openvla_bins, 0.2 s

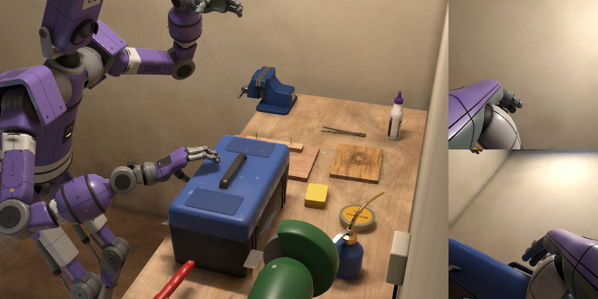R -53 52 1588, 82 31 47, 51 -76 -40, 88, tips 16 -6 124, 21 97 126, 4 97 125, -12 98 122. L -18 -409 1700, 4 54 -84, -99 13 3, 96, tips 15 12 123, 21 -106 124, 4 -106 125, -13 -107 122. Camera 1008, -2 -86 -50

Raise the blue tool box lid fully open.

128 118 123 128 128 128 201 127 130 129 128 128 128 128 128 128 128 128 128 128 128 128 128 128 128 255 128 128 128 128 128 128 128 128 128 128 128 128
